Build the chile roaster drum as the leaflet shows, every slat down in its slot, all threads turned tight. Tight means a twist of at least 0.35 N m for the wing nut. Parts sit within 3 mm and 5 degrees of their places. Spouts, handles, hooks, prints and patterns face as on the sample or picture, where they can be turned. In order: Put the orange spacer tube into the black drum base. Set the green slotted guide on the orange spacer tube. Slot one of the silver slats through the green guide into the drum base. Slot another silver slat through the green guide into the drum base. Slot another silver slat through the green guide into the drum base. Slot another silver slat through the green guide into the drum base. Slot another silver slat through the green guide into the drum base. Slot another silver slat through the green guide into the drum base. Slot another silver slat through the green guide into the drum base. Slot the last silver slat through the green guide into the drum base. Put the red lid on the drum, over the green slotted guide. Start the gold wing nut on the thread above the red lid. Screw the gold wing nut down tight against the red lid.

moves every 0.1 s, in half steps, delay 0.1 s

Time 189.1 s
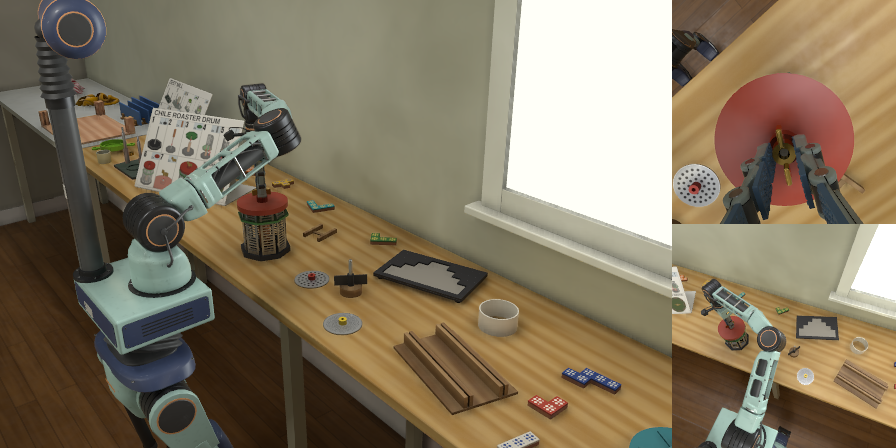C525 R438691729500600499498501600021e460621644

R500504500500602500500
R500504500500602500500
R500504500500602500500
R500504500500602500500e492484498
R500504500500602500500
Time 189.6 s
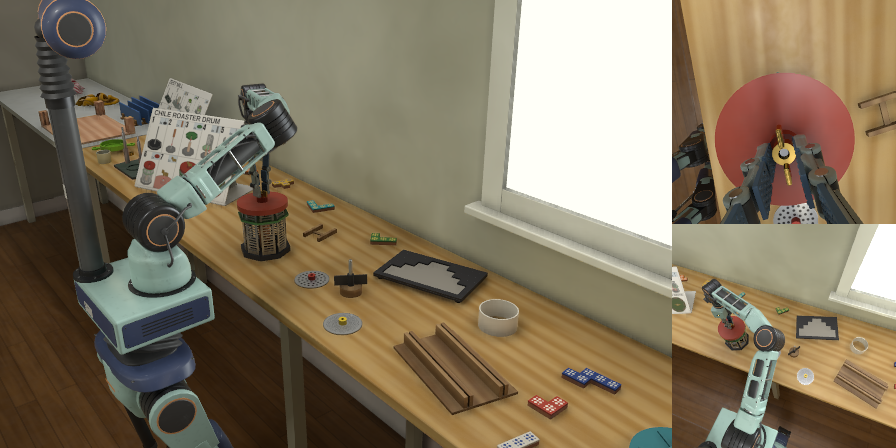C525 R438691729500600499576501565021e458616643

R500504500500604500500
R500504500500604500500
R500506500500602500500
R500506500500598500500
R500500500500464500500
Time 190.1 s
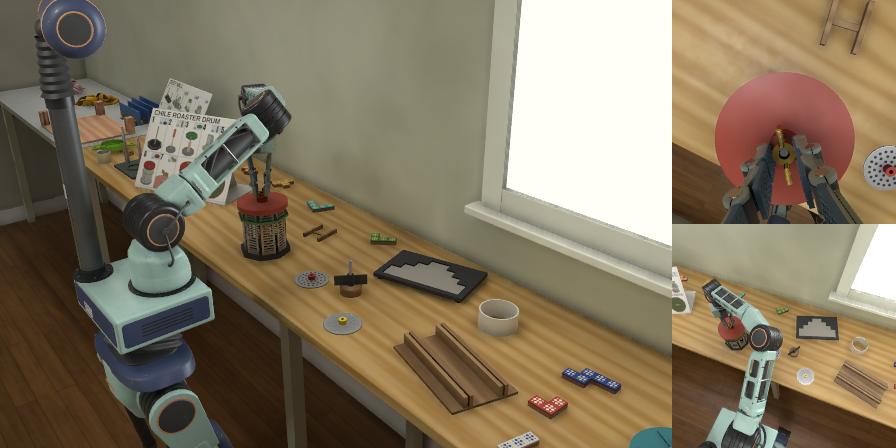C525 R438691729499600500594500466021e454609643

hold
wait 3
R500500500500498500516
hold
hold
hold
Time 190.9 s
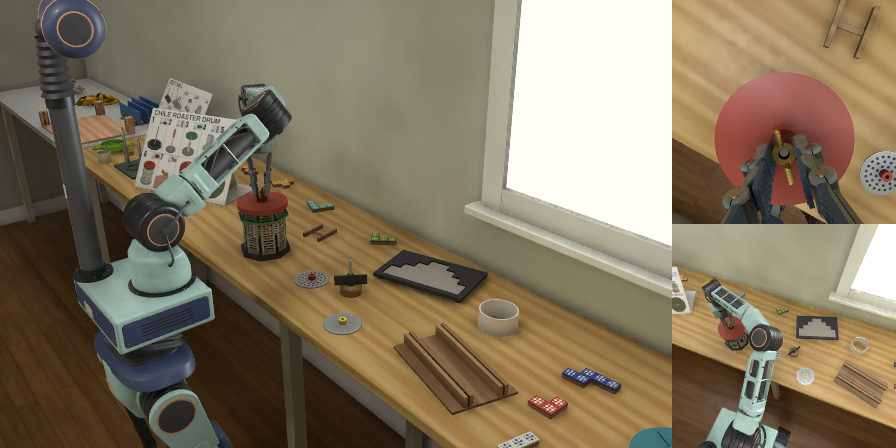C525 R438691729499600500599501489021e455611643

hold
hold
hold
hold
R500500500500482500525
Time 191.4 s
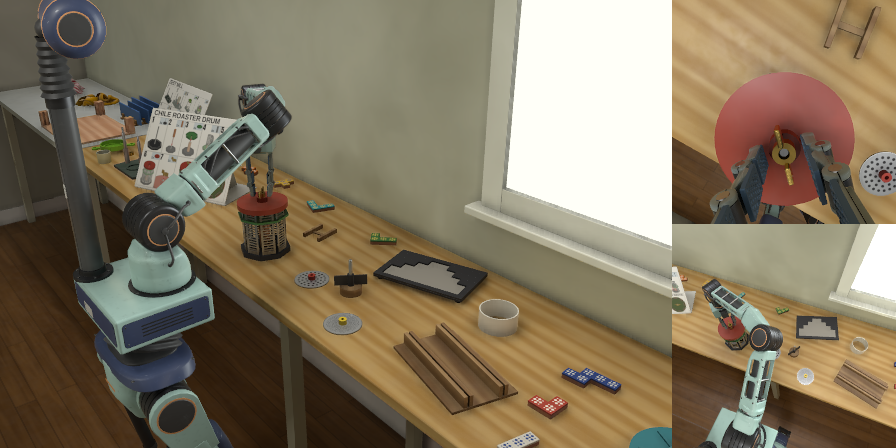C525 R438691729499600500600500490038e455611643

R500500500500442500500
R500500500500410500500
R500502502500400500500
R500502500500400500500
R500500500500400500500
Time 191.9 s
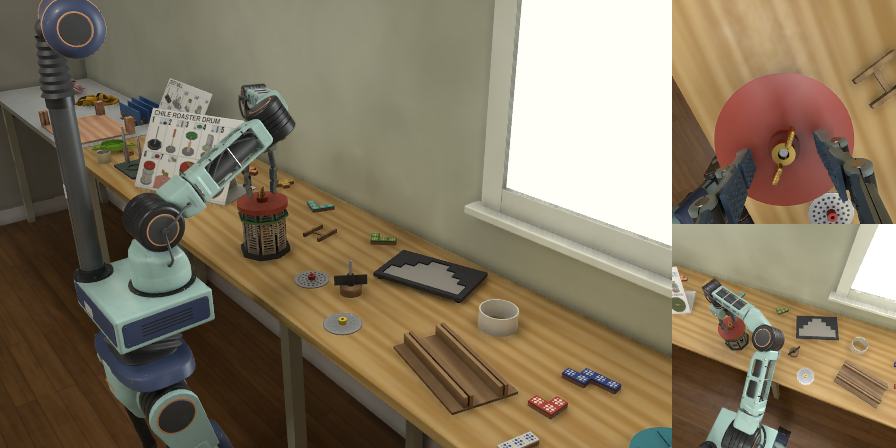C525 R438691729499600500578501562063e458615643

R500500500500400500500e512526503
R500500500500400500500
R500500500500400500500
R500500500500398500500
R500500500500400500500
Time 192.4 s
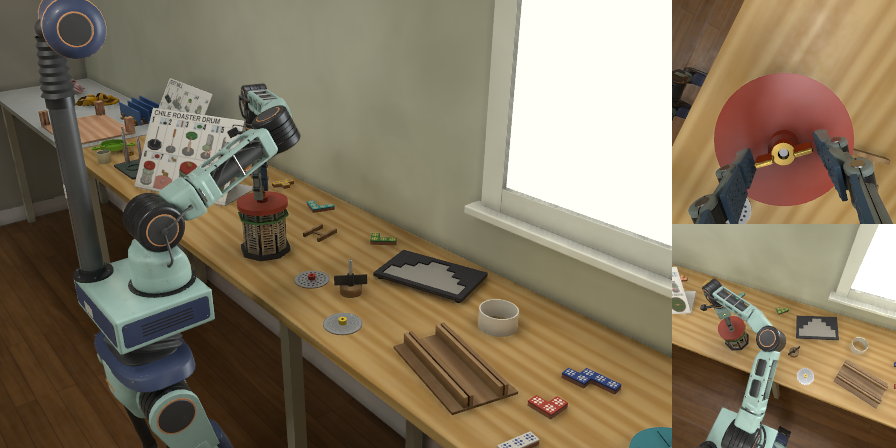C525 R438691729499600500504500600063e460620644

R500502500500402500500
R500500500500402500500e508522504
R500500498500400500500
R500500500500418500500
R500500500500458500500
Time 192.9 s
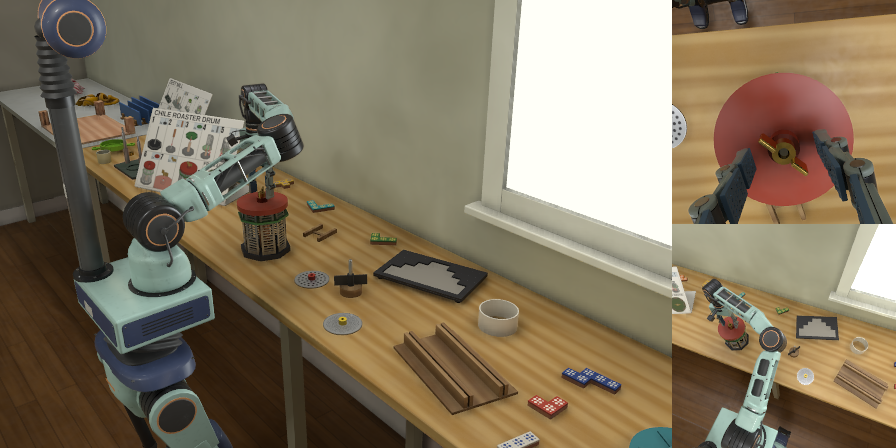C525 R438691729499600500422500563063e462625644

hold
hold
R500500500500502498460
R500500500500502498460
R498500500500500500460
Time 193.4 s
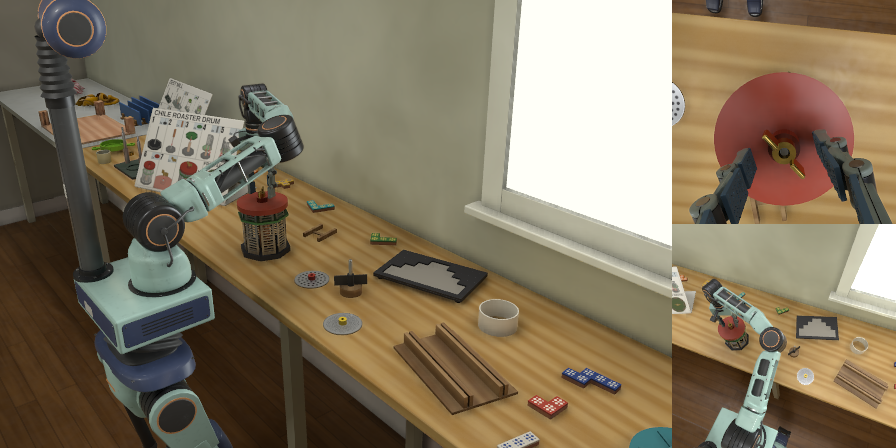C525 R438691729500600499416500554058e462626645

R500502500500500500460
R500502500500500500460
R500500500
hold
hold
